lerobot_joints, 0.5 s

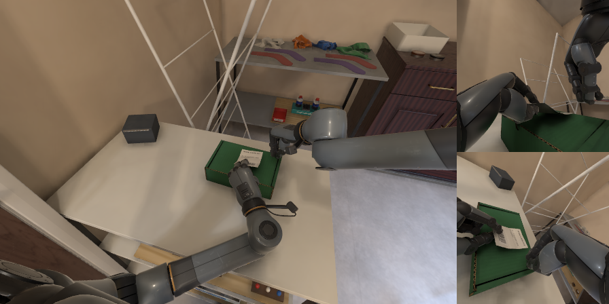R joints 103 49 -117 104 56 -18 62, 612 14 923, 6 5 -100, 71 70 8, 0, tips 16 38 123, 24 49 124, 6 50 124, -13 52 121. L joints 8 13 -49 91 -83 -85 127, 549 97 902, 89 21 -42, -19 -65 -74, 0, tips 16 -42 122, 24 -52 124, 6 -45 63, -14 -43 57. Torso joints 627. Base. Head 17 45. Camera 128 24 1384, 68 21 -70, 29 -96 0
{"right_j1.pos": 102.8, "right_j2.pos": 48.9, "right_j3.pos": -116.7, "right_j4.pos": 104.4, "right_j5.pos": 55.8, "right_j6.pos": -18.5, "right_j7.pos": 61.7, "right_grip.pos": 0, "right_thumb_x.pos": 15.8, "right_thumb_y.pos": 37.7, "right_thumb_z.pos": 123.5, "right_index_x.pos": 23.6, "right_index_y.pos": 48.6, "right_index_z.pos": 124.2, "right_middle_x.pos": 5.6, "right_middle_y.pos": 49.9, "right_middle_z.pos": 124.1, "right_ring_x.pos": -13.0, "right_ring_y.pos": 51.9, "right_ring_z.pos": 121.3, "left_j1.pos": 7.8, "left_j2.pos": 12.7, "left_j3.pos": -48.9, "left_j4.pos": 90.7, "left_j5.pos": -82.8, "left_j6.pos": -84.6, "left_j7.pos": 127.0, "left_grip.pos": 0, "left_thumb_x.pos": 16.2, "left_thumb_y.pos": -41.7, "left_thumb_z.pos": 122.1, "left_index_x.pos": 23.9, "left_index_y.pos": -51.5, "left_index_z.pos": 123.9, "left_middle_x.pos": 5.6, "left_middle_y.pos": -45.1, "left_middle_z.pos": 63.4, "left_ring_x.pos": -13.5, "left_ring_y.pos": -42.8, "left_ring_z.pos": 56.6, "t1.pos": 626.5, "forward.pos": 0.0, "left.pos": 0.0, "turn_left.pos": 0.0, "pan.pos": 17.1, "tilt.pos": 44.8}

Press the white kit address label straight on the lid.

{"right_j1.pos": 103.1, "right_j2.pos": 48.7, "right_j3.pos": -116.8, "right_j4.pos": 104.3, "right_j5.pos": 56.2, "right_j6.pos": -18.5, "right_j7.pos": 61.6, "right_grip.pos": 0, "right_thumb_x.pos": 17.1, "right_thumb_y.pos": 41.0, "right_thumb_z.pos": 122.1, "right_index_x.pos": 23.8, "right_index_y.pos": 50.5, "right_index_z.pos": 124.4, "right_middle_x.pos": 5.6, "right_middle_y.pos": 49.6, "right_middle_z.pos": 124.0, "right_ring_x.pos": -13.0, "right_ring_y.pos": 52.2, "right_ring_z.pos": 121.3, "left_j1.pos": 17.9, "left_j2.pos": 21.1, "left_j3.pos": -60.5, "left_j4.pos": 91.8, "left_j5.pos": -69.6, "left_j6.pos": -96.0, "left_j7.pos": 129.6, "left_grip.pos": 0, "left_thumb_x.pos": 18.2, "left_thumb_y.pos": -49.7, "left_thumb_z.pos": 119.1, "left_index_x.pos": 23.9, "left_index_y.pos": -45.3, "left_index_z.pos": 121.5, "left_middle_x.pos": 5.6, "left_middle_y.pos": -45.1, "left_middle_z.pos": 63.3, "left_ring_x.pos": -13.5, "left_ring_y.pos": -42.9, "left_ring_z.pos": 57.3, "t1.pos": 625.5, "forward.pos": -0.1, "left.pos": 0.0, "turn_left.pos": -0.1, "pan.pos": 17.1, "tilt.pos": 44.8}
